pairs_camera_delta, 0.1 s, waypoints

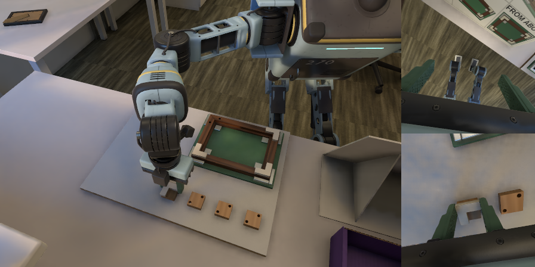R -74 133 662, 1 64 77, 94 25 -23, 39. L 529 -120 570, 2 64 77, -100 1 2, 110. Base. Camera 628, -2 -64 -77

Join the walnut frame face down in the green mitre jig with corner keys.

R: position x=+0 y=-6 z=-8 rotation rx=-0.2 ry=+0.4 rz=+0.2 grip=-39 | L: position x=+0 y=+0 z=+0 | base forward=+0 left=+1 turn_left=+0.0
